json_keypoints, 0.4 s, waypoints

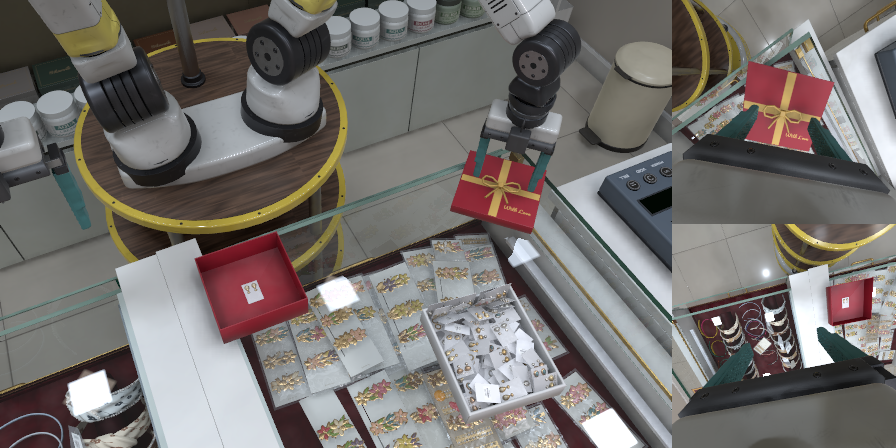R 469 -318 290, 0 0 -100, 0 100 0, 110. L 468 405 52, 0 0 -100, 72 70 0, 86. Camera 1000 -177 861, -55 26 -79, 42 91 0
{"right": {"points": [469.5, -317.9, 410.2, 469.3, -383.0, 290.2, 469.3, -253.0, 290.1]}, "left": {"points": [468.3, 405.1, 171.5, 505.9, 442.0, 51.5, 430.4, 368.3, 51.6]}}

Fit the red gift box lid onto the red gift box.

{"right": {"points": [469.5, -317.8, 410.1, 469.4, -382.9, 290.2, 469.3, -252.9, 290.1]}, "left": {"points": [467.8, 402.7, 149.3, 505.5, 439.7, 29.3, 430.0, 365.9, 29.3]}}
